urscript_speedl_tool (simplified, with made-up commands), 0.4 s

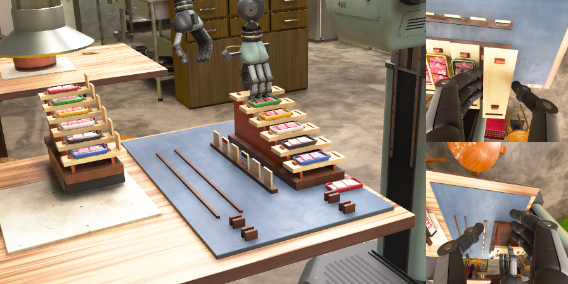R -78 384 1768, 15 97 -21, 80 0 60, 47, tips 0 -33 145, 23 31 147, 0 32 147, -23 32 146. L 93 448 1590, 0 100 0, -41 0 91, 51, tips 0 35 145, 23 -33 146, 0 -33 147, -23 -34 146. Base. Camera 616, -2 35 94, 100 5 0

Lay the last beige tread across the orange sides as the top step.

right: speedl(in_tool([0.000, 0.000, 0.000, 0.00, 0.00, 0.00]), a=5)
right: rq_move(159)
right: set_thumb([0.000, 0.000, 0.000])
right: set_index([0.000, 0.000, 0.000])
right: set_middle([0.000, 0.000, 0.000])
right: set_ring([0.000, 0.000, 0.000])
left: speedl(in_tool([0.000, 0.000, -0.053, 0.00, 0.00, 0.00]), a=5)
left: rq_move(148)
left: set_thumb([0.000, 0.000, 0.000])
left: set_index([0.000, -0.002, 0.000])
left: set_middle([0.000, -0.003, 0.000])
left: set_ring([0.000, 0.000, 0.000])
set_base([0.000, 0.000, 0.000])
